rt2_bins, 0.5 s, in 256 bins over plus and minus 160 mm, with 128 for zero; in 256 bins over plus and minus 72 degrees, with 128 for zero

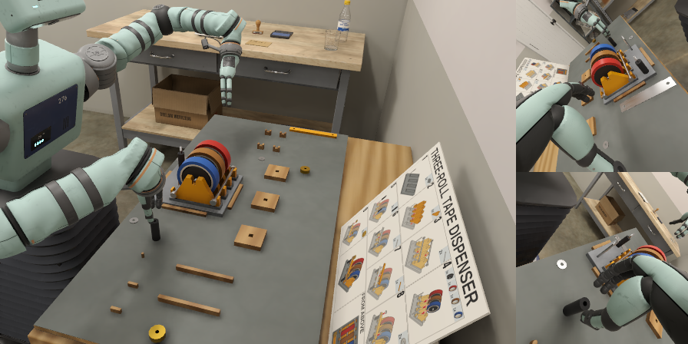R 468 -138 90, 0 1 -100, -26 97 1, 34, tips 13 16 105, 20 63 106, 6 63 106. L 478 314 175, 0 0 -100, -31 95 0, 81, tips 12 26 93, 18 -105 94, 3 -106 95. Base. Camera 820 -727 621, -18 82 -54, 97 25 5

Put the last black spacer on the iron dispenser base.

0 127 128 117 127 128 129 146 128 128 128 128 128 128 128 128 128 128 128 128 128 128 128 1 128 128 128 128 128 128 128 128 128 128 128 128
